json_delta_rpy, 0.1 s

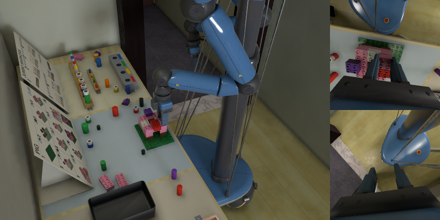R 72 -218 88, -19 -1 -98, -9 100 0, 46. L 192 220 88, 0 0 -100, -51 86 0, 30. Base. Camera 50 1237 1056, 10 -74 -67, -99 -13 0

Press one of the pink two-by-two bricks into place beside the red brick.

{"left": {"position": {"x": 0.2, "y": 0.0, "z": -3.7}, "grip": 0.00}}
